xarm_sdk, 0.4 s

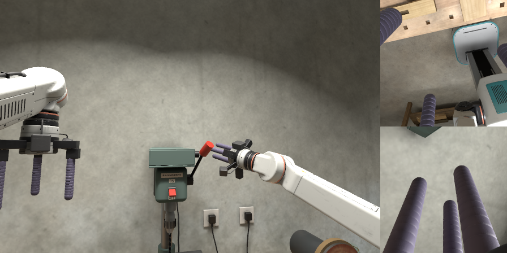R 834 -247 1478, 86 48 20, -51 83 22, 37. L 615 240 1385, 0 0 -100, 0 -100 0, 116. Camera 142 -18 1498, 98 -19 10, -19 -98 0
right.set_servo_cartesian([834.3, -247.4, 1478.3, 48.4, 72.6, 78.9])
right.set_gripper_position(272)
left.set_servo_cartesian([614.8, 239.9, 1384.7, -180.0, 0.1, 0.0])
left.set_gripper_position(850)

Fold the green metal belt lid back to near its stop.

right.set_servo_cartesian([806.0, -230.6, 1471.5, 8.2, 75.5, 47.5])
left.set_servo_cartesian([614.7, 240.1, 1384.6, -180.0, 0.0, 0.0])
